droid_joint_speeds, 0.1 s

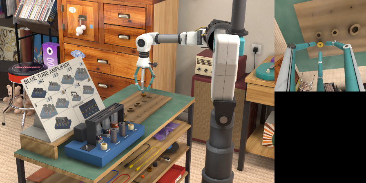R joints 8 72 -8 67 -107 83 131, 413 -660 49, 0 0 -100, 87 49 0, 39, tips 0 -26 199, 23 13 200, -23 13 200. Torso joints 488. Base. Camera 149 1747 992, 12 -92 -37, -99 -13 1

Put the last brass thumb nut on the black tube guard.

[0.04, -0.11, -0.07, -0.10, -0.08, -0.09, -0.05, 0.77, 0.000, 0.000, 0.000, 0.000, 0.000, 0.000, 0.000, 0.000, 0.000, 0.000, 0.000, 0.000, 0.00]
